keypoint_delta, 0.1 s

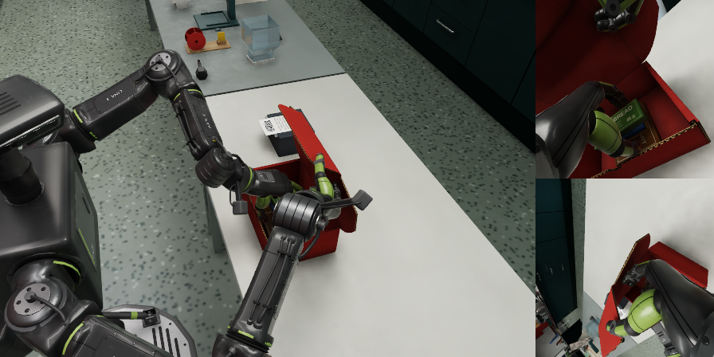R 123 619 648, 9 0 100, 40 92 -3, 70, tips 17 3 124, 22 85 125, 6 89 125, -10 40 66, -21 39 60. L 38 781 692, 19 98 8, -93 21 -29, 67, tips 15 -6 124, 24 -87 125, 6 -88 125, -10 -40 66, -21 -39 59. Base. Camera 866, 1 70 72, 100 -1 0

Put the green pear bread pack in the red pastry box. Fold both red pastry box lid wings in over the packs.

R492518500501511503519491496t493504500i506508500m500500501r500500499l501500500 L500500500495501499504499501t500502500i500500500m500500500l500500500 B500500500
